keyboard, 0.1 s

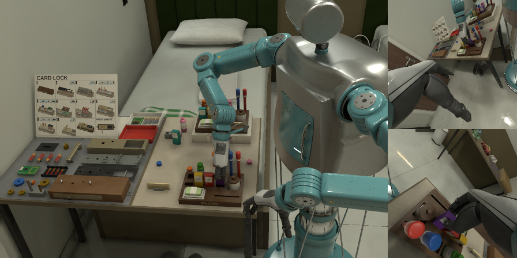R 12 957 1131, -10 97 22, -19 20 -96, 15, tips 15 32 124, 24 61 125, 7 61 125. L 125 810 743, 0 100 0, 72 0 -69, 96, tips 15 12 123, 21 -106 124, 4 -106 125. Base. Camera 1854, -5 55 83, 100 9 0

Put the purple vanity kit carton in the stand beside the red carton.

R> f2 k1 q1 x14
